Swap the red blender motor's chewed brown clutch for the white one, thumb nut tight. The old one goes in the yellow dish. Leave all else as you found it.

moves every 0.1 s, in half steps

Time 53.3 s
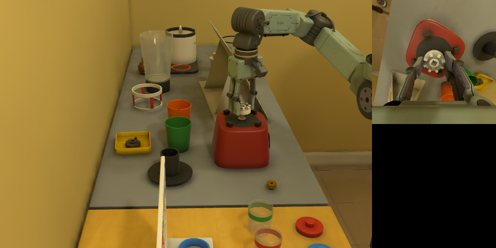C527 R537634547500600500413500450045e600593609

R500510500
R500512500
R500512500
R500510500
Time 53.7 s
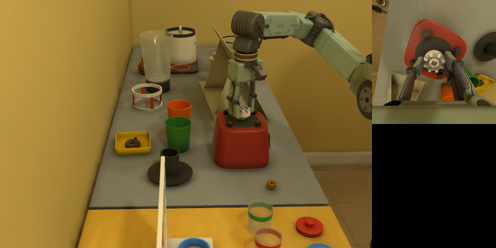C527 R537636547500600500413500450045e600595609

R500510500
R500510500
R500512500
R500512500
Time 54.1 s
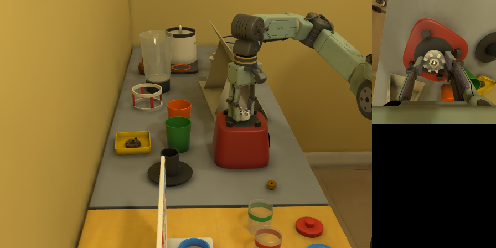C527 R537639547500600500413500450045e600596609

R500508500
hold
hold
R500500500
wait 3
R500500500500500500512
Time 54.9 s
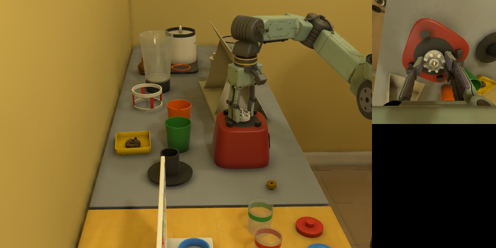C527 R537639547500600500413500450045e600596609

hold
hold
hold
R500490500
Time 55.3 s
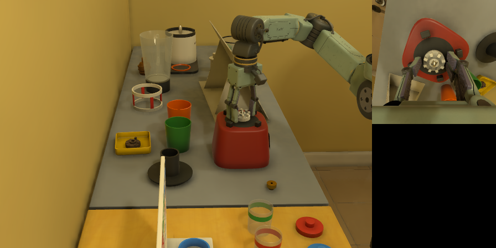C527 R537639547500600500413500450058e600596609

R500464500
R505440487501496504500
R518434451502488515500
R530444413504480526488
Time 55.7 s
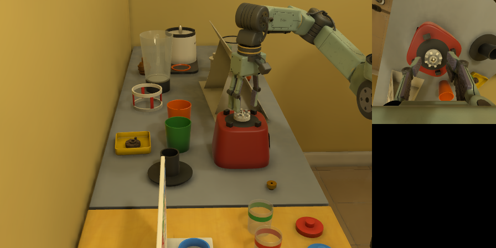C527 R538629543495600500415496447058e599591608

R539466384503472538500
R544492373500466535500
R546522373498462518500
R543552385499460494500
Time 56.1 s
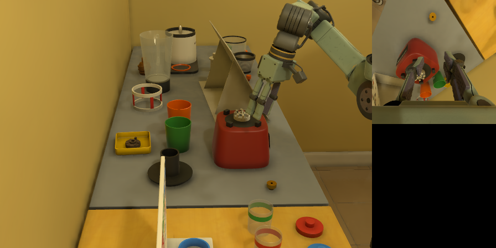C527 R547626518474596498432480429046e593585602

R536588406503462470500
R526610434508468461500
R518618461508476467500
R511602482505484481500
